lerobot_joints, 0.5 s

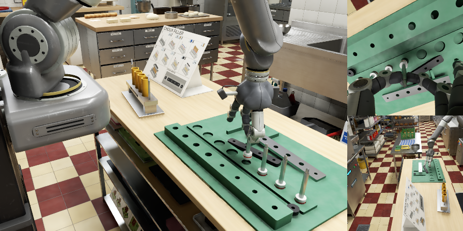R joints 31 40 21 111 -35 39 -65, 550 -115 945, 0 0 -100, 46 89 0, 6, tips 0 -17 157, 30 114 166, 0 12 159, -30 112 167. Torso joints 869. Base. Camera -19 -650 1375, 46 78 -44, 86 -51 0
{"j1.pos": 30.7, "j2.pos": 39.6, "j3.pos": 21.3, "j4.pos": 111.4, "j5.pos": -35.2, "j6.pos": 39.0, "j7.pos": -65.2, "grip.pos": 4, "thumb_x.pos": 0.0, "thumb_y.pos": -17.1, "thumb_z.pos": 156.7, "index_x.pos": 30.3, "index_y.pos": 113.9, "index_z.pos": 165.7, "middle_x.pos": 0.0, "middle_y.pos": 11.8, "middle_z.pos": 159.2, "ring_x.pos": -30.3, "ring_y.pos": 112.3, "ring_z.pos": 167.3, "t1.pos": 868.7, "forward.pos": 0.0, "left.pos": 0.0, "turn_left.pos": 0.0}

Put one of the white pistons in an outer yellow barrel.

{"j1.pos": 30.8, "j2.pos": 39.2, "j3.pos": 21.4, "j4.pos": 111.3, "j5.pos": -35.1, "j6.pos": 39.5, "j7.pos": -65.5, "grip.pos": 0, "thumb_x.pos": 0.0, "thumb_y.pos": -6.7, "thumb_z.pos": 151.6, "index_x.pos": 30.3, "index_y.pos": 99.6, "index_z.pos": 174.7, "middle_x.pos": 0.0, "middle_y.pos": -5.8, "middle_z.pos": 149.6, "ring_x.pos": -30.3, "ring_y.pos": 109.1, "ring_z.pos": 169.4, "t1.pos": 868.7, "forward.pos": 0.0, "left.pos": 0.0, "turn_left.pos": 0.0}
